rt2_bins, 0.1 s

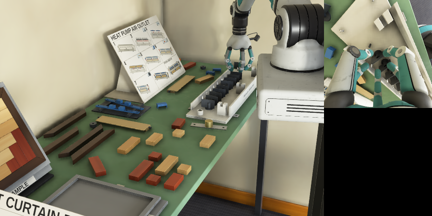R 237 -674 70, 0 1 -100, 27 96 1, 49, tips 0 -32 147, 31 -10 146, 20 26 146, -20 26 146, -32 -10 147. Base. Camera 191 1220 688, 19 -90 -40, -98 -19 -3

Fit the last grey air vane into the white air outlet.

0 131 130 137 127 128 108 178 128 128 128 128 128 128 128 128 128 128 128 128 128 128 128 128 128 128
